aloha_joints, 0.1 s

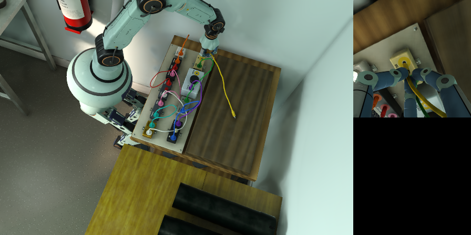R joints -30 13 107 -7 50 90, 377 226 884, 0 1 -100, 57 -82 -1, 5, tips 0 -16 144, 7 4 147, -7 0 144. Torso joints 156. Base. Camera 441 -784 2196, -7 43 -90, 95 31 8
[-0.530, 0.235, 1.869, -0.117, 0.864, 1.568, 0.03, 0.000, -0.016, 0.144, 0.007, 0.004, 0.147, -0.007, 0.000, 0.144, 0.156, 0.000, 0.000, 0.000]

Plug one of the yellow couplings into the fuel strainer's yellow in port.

[-0.525, 0.244, 1.880, -0.119, 0.844, 1.565, 0.01, 0.000, -0.006, 0.138, 0.007, 0.004, 0.146, -0.006, -0.011, 0.141, 0.156, 0.000, 0.000, 0.000]
